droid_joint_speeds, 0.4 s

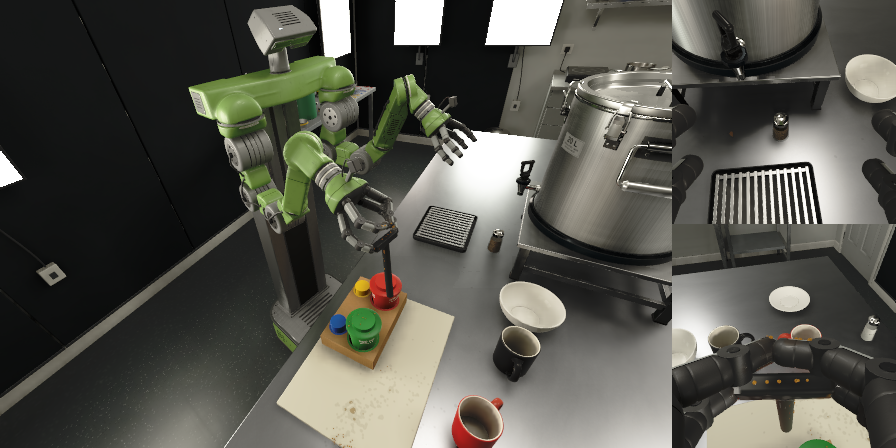R joints 6 -6 84 76 41 -110 121, 628 -231 366, 89 0 -45, 1 -100 2, 0, tips 18 -9 138, 18 1 134, -18 39 146, -18 -39 146. L joints 8 -21 96 81 48 -132 139, 543 261 339, 78 11 -61, 14 -99 1, 110, tips 18 63 147, 18 -63 147, -18 -63 147, -18 63 147. Torso joints 705. Base. Camera 913 -609 751, -60 53 -60, 70 71 -8

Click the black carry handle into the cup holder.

[-0.21, -0.95, -0.48, 1.17, -0.70, 0.73, -0.09, 1.00, 0.000, -0.048, 0.028, 0.000, 0.060, 0.048, 0.000, 0.046, 0.047, 0.000, -0.046, 0.044, 0.00, 0.01, -0.01, -0.01, 0.00, 0.00, 0.00, 0.12, 0.000, 0.000, 0.000, 0.000, 0.000, 0.000, 0.000, 0.000, 0.000, 0.000, 0.000, 0.000, 0.000, 0.000, 0.000, 0.000]
